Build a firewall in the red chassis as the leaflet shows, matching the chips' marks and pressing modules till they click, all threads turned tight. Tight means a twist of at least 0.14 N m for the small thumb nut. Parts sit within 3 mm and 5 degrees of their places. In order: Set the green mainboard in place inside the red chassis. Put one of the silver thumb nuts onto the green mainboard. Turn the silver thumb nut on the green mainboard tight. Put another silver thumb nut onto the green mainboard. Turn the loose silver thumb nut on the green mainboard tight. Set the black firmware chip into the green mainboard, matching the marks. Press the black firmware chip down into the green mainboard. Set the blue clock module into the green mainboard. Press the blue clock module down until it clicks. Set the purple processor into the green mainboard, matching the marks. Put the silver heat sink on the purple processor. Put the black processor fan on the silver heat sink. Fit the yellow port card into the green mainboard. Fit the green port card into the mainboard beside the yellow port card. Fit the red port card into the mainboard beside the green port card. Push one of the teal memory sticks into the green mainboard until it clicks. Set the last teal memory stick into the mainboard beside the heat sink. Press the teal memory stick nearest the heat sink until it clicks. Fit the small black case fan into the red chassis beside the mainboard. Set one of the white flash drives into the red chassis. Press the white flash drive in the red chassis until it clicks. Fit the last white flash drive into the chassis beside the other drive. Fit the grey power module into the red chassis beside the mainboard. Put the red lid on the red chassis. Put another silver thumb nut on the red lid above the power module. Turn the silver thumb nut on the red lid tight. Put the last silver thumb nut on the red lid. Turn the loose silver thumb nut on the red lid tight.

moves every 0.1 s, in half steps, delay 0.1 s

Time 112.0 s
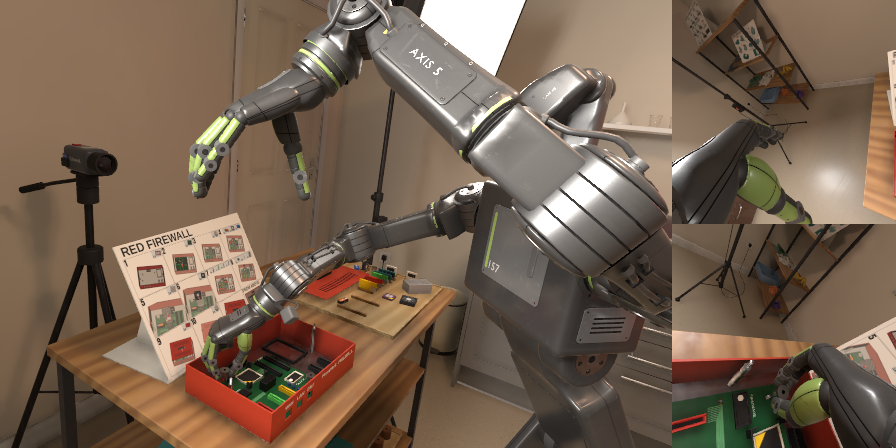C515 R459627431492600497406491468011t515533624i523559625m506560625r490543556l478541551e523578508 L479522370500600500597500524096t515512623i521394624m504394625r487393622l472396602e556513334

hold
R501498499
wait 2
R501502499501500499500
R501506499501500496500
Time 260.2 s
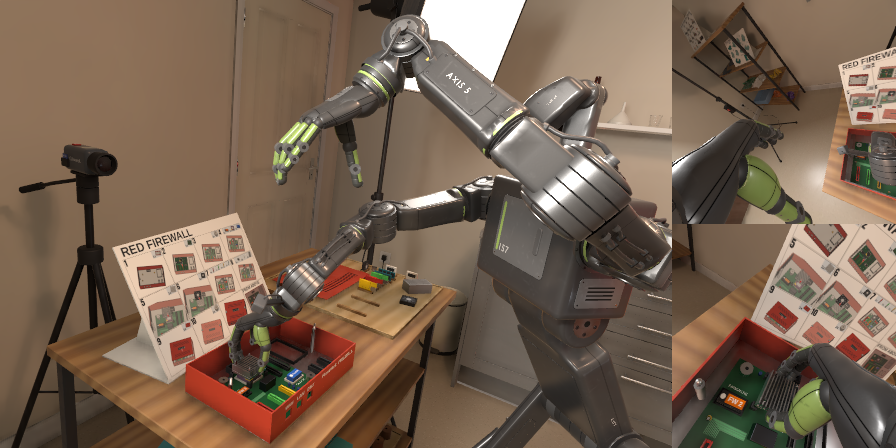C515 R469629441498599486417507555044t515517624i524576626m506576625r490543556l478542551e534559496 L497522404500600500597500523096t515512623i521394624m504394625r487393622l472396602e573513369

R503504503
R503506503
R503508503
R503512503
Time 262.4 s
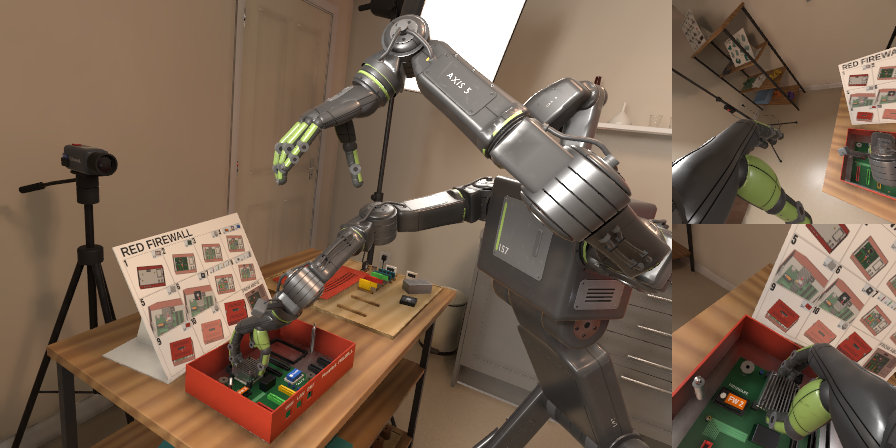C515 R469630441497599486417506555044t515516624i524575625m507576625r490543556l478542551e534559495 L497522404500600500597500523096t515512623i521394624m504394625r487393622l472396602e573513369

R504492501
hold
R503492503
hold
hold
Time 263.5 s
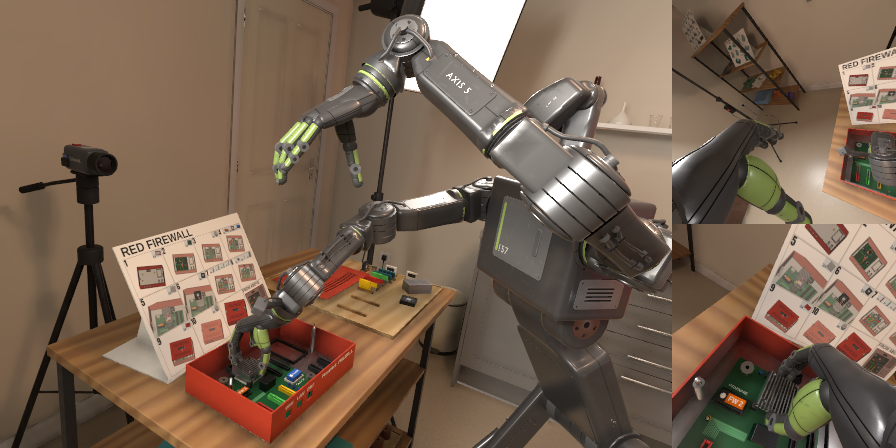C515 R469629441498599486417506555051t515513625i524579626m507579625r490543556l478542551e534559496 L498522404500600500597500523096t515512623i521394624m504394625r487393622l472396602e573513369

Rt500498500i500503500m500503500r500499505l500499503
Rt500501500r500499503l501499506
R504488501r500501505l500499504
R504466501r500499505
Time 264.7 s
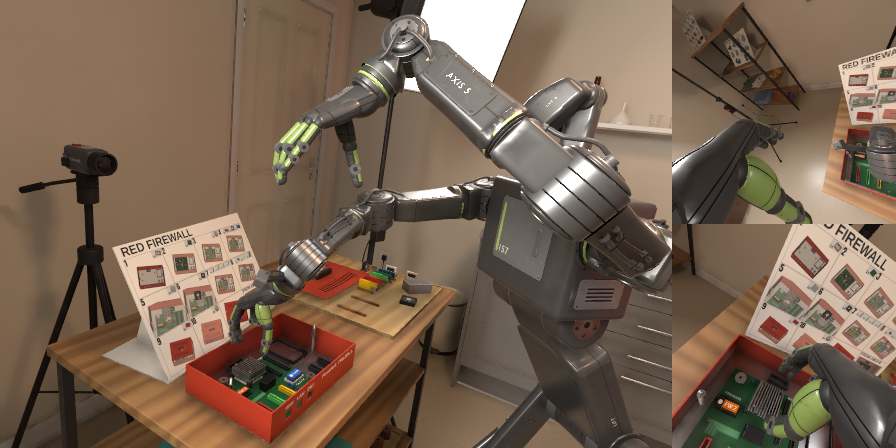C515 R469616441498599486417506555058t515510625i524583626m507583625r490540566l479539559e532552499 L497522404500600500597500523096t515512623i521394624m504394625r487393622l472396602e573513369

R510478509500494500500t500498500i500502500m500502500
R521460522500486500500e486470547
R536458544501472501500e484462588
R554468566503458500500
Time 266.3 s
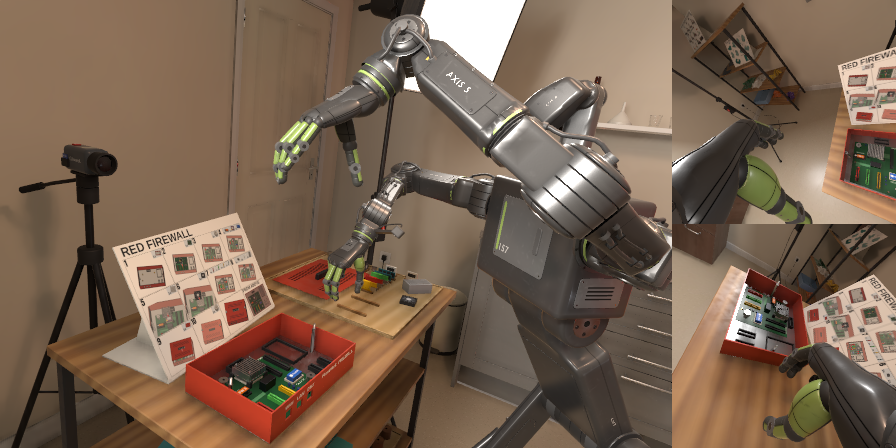C515 R523608502506600498426503433062t515509625i524585626m507585625r490540566l479539559e570541587 L497521405500600500597500523096t515512623i521394624m504394625r487393622l472396602e573513369

R580500587500458503500
R580498587500462503500e642520541
R582498589501468501500e640522525
R582498589501472501500e642520511
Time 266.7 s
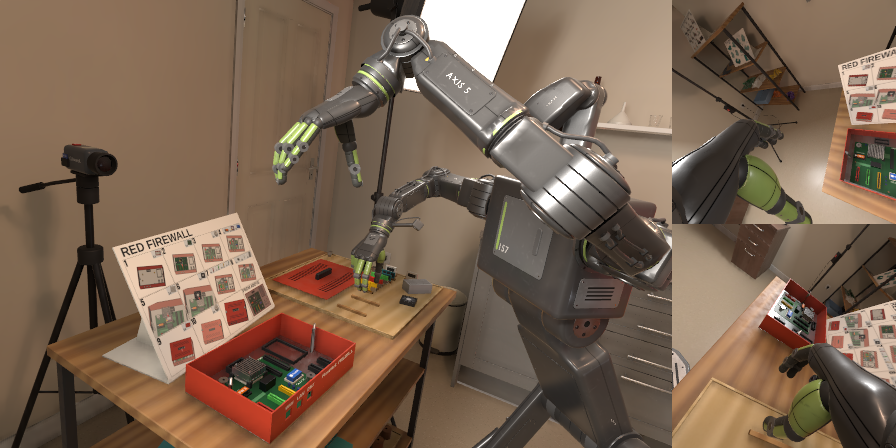C515 R540608521503600499447501415062t515509625i524585626m507585625r490540566l479539559e601545597 L497522405500600500597500523096t515512623i521394624m504394625r487393622l472396602e573513369

R582498589501476501500e641518497
R580500587501480501500e637514484
R582502589501484501500e630514470
R580504590501490501500e626508461
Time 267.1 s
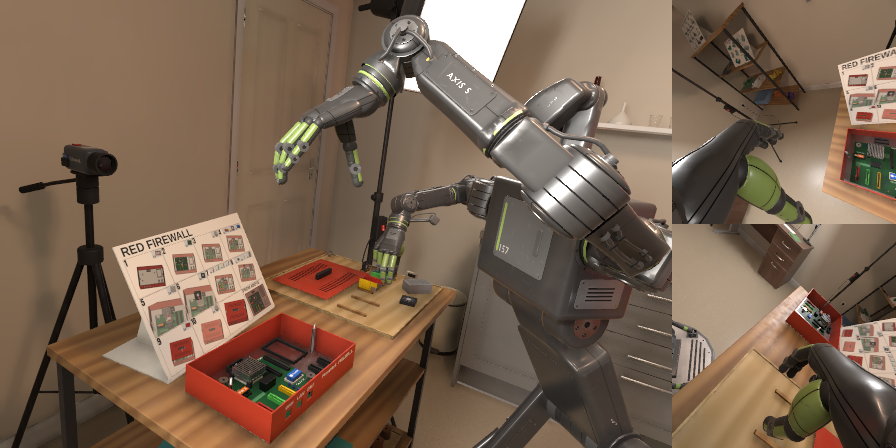C515 R558608540501600500461500408062t515509625i524585626m507585625r490540566l479539559e632549593 L497522404500600500597500523096t515512623i521394624m504394625r487393622l472396602e573513369

R577518584501494501500e603506456
R573534578500496500500e582504458
R556550563500496500500e553496472
R540556545e517480491
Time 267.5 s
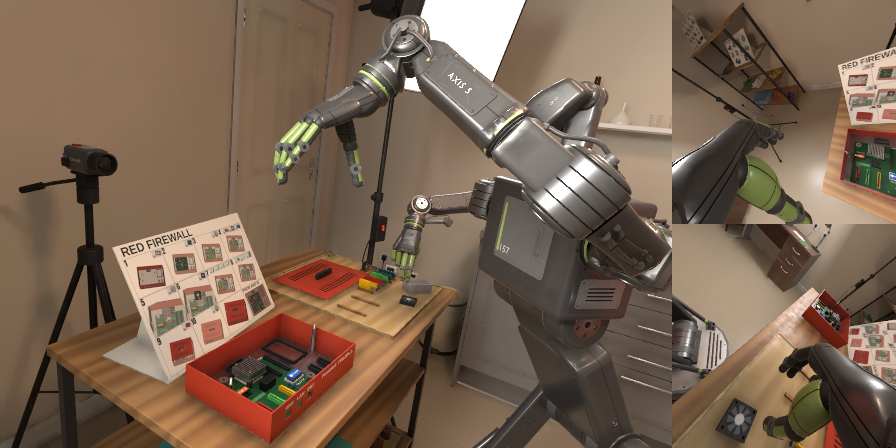C515 R572615556499600499464499407062t515509625i524585626m507585625r490540566l479539559e650549585 L498522404500600500597500523096t515512623i521394624m504394625r487393622l472396602e573513369

R522554526e495474506
R512544511e485478511
R504524501e486486509
R503506500
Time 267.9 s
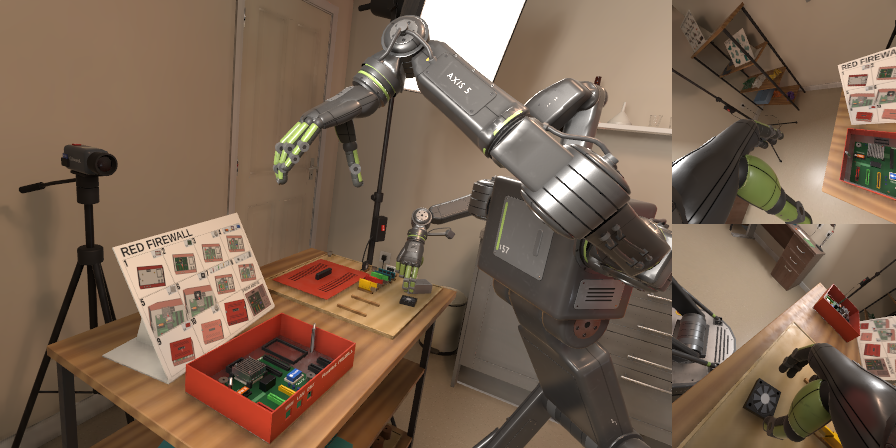C515 R575625560500600499464499407062t515509625i524585626m507585625r490540566l479539559e648545586 L497521405500600500597500523096t515512623i521394624m504394625r487393622l472396602e573513369

hold
hold
hold
hold
R498498496
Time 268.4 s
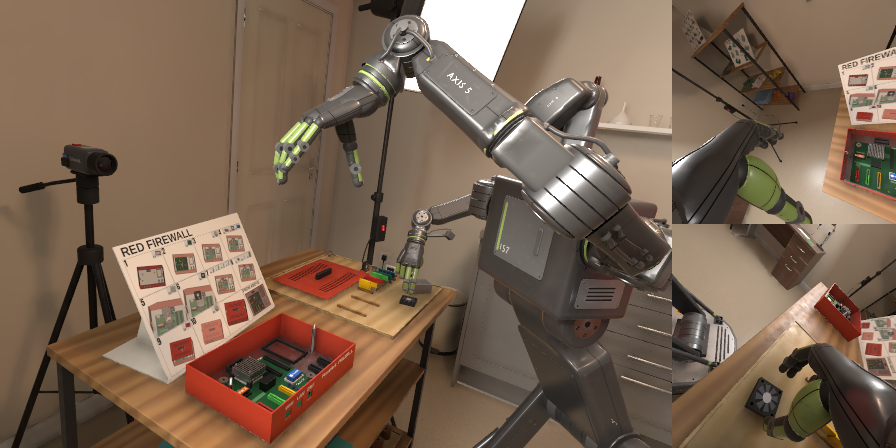C515 R575625560500600500464500407062t515509625i524585626m507585625r490540566l479539559e648545586 L498522405500600500597500523096t515512623i521394624m504394625r487393622l472396602e573513369

R500498494
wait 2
R501498499
hold
R501506499
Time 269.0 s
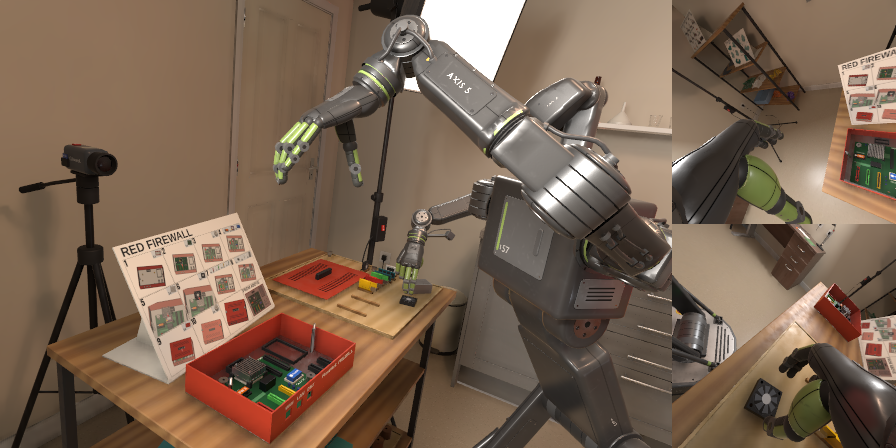C515 R575625560500600500464500407062t515509625i524585626m507585625r490540566l479539559e648545587 L498522405500600500597500523096t515512623i521394624m504394625r487393622l472396602e573513369

R500520500500498500500
R501530501
R501534501
R501534499
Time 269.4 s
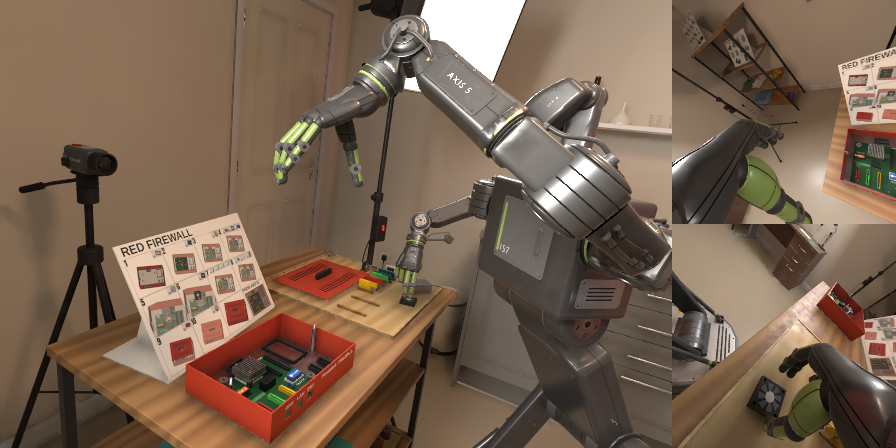C515 R575630560500600500465500406062t515509625i524585626m507585625r490540566l479539559e646547588 L498522405500600500597500523096t515512623i521394624m504394625r487393622l472396602e573513369

R501530499
R501520499501500501500
R501508499
hold
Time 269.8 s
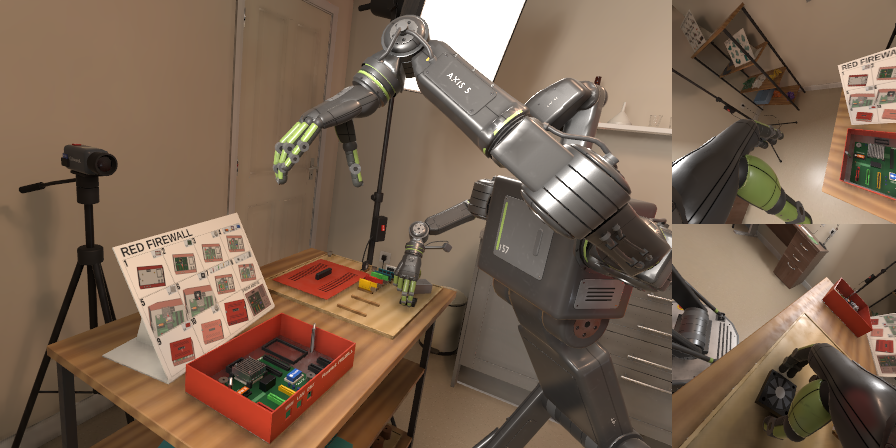C515 R575636560500600500465500406062t515509625i524585626m507585625r490540566l479539559e644549588 L498522405500600500597500523096t515512623i521394624m504394625r487393622l472396602e573513369

hold
Rt500512500i500489500m499488500
hold
Rt500511500i500489500m500489500
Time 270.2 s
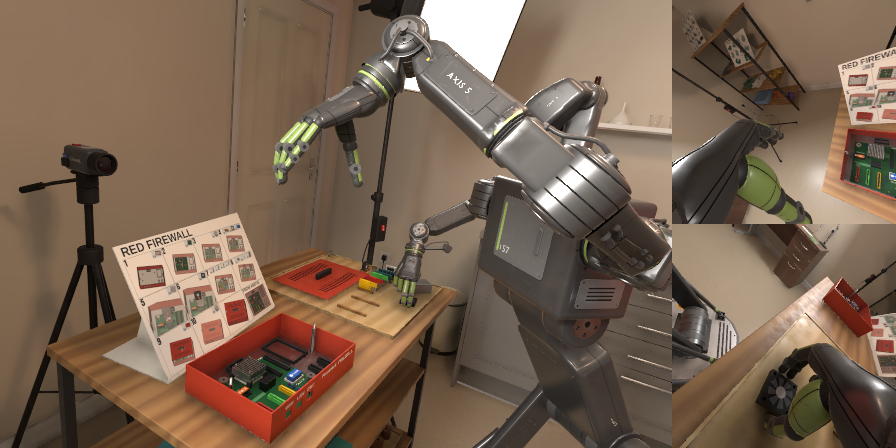C515 R575636560499600500465500406047t515515625i524578626m506577625r490540566l479539559e644549588 L498522404500600500597500523096t515512623i521394624m504394625r487393622l472396602e573513369

Rt500507499i500498499m500497499
Rt502526494i499490498m500490497r500500498l500500498
Rt504542485i498482495m499482493r500500497
R501496499t504544483i498479495m499479492l501500497
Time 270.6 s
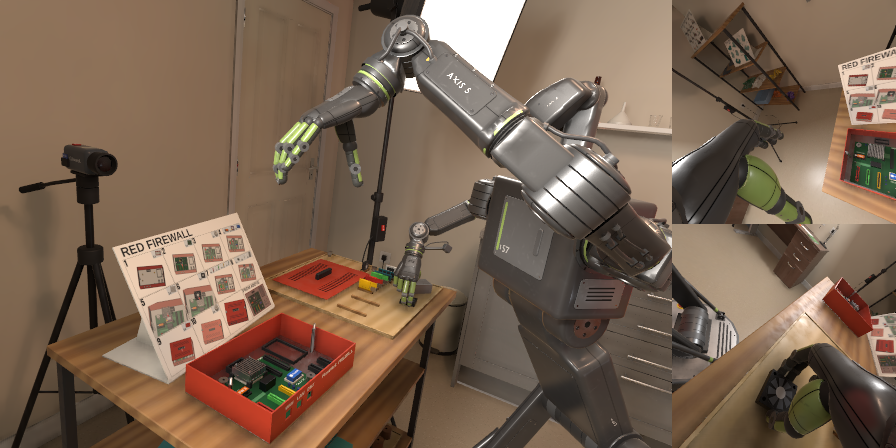C515 R575636560499600500465500406044t516518624i524577625m506577625r490540564l479539558e644549588 L498522405500600500597500523096t515512623i521394624m504394625r487393622l472396602e573513369

R501494499t504545482i498475494m499475491r500500497
R503490497t504544483r500500497l501501498
R503486497t503541484i498477494m500477492l500500498
R501476499t503536488i498480496m500480494r500500497l500500498
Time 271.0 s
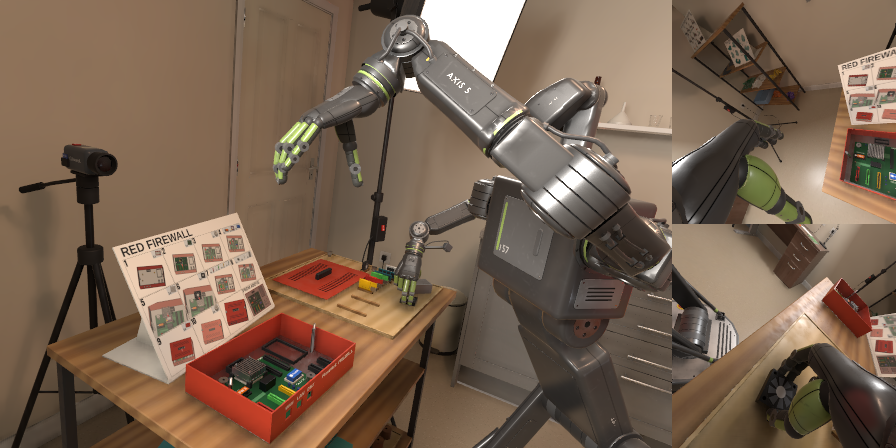C515 R575634560499600500465500406044t515518625i524577625m506577625r490540561l479540555e645548588 L498522405500600500597500523096t515512623i521394624m504394625r487393622l472396602e573513369

R500466500t502530491i498484497m500484495l500500498
R501460499t502525494i498487498m499486497r500501497l500501498
R501460499t501522495i498489498m499488497l500501498e515492492
R503468497t501520496i499490499m499489498l500501498
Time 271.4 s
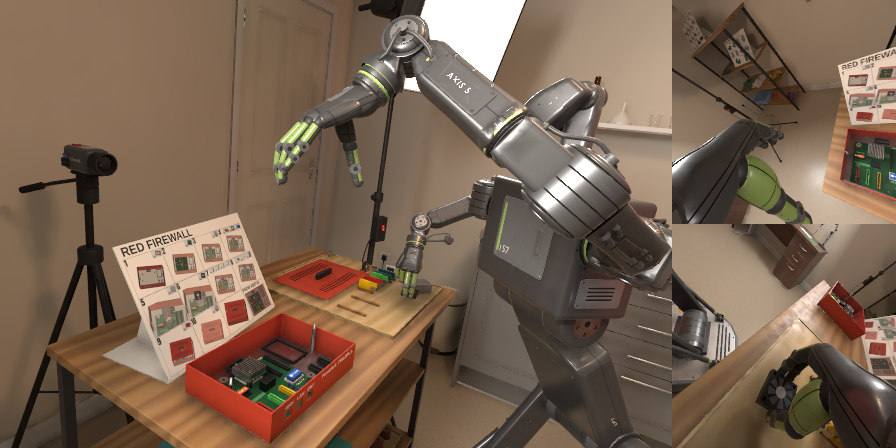C515 R575627560499600500465500406044t515518624i524577625m506577625r490541558l479540553e647545587 L498522405500600500597500523096t515512623i521394624m504394625r487393622l472396602e573513369

R501484499m500489497r499501498
Rt502525494i499487498m500486496l500501499
Rt503532491i499484497m500483495r500501499
Rt503535489i498482496m499482494r500502499
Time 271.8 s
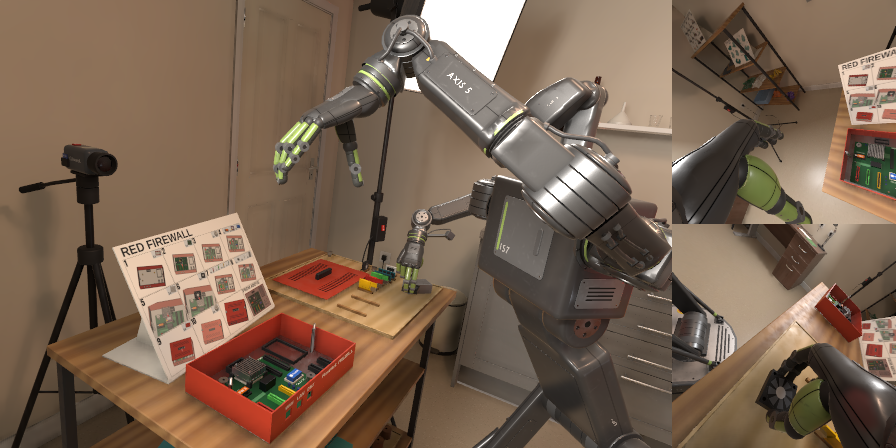C515 R575625560499600500465500406044t515517624i524577625m506576625r490542556l478542551e648545586 L498522405500600500597500523096t515512623i521394624m504394625r487393622l472396602e573513369

R498486496t503537488i498481496m499481494
R495462493500498500500
R486442479500494500500t503536489i499482496
R469434460500488500500t503534490m500482494
